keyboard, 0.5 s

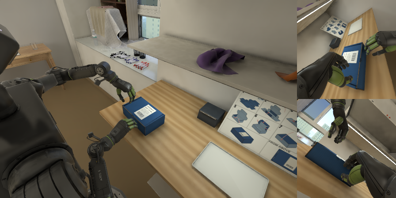R -95 592 517, 54 59 60, 39 -81 44, 21, tips 15 29 124, 21 65 125, 4 65 125, -13 66 121, -28 68 109. L -125 511 644, 11 99 -2, -96 11 25, 30, tips 15 -24 125, 21 -69 125, 4 -69 125, -13 -69 122, -28 -71 109. Base. Camera 1518, 0 61 79, 100 -1 0

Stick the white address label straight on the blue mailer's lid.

R> d87 r42 s71 k3 q4 j3 L> a86 r15 w78 k2 q8 l8
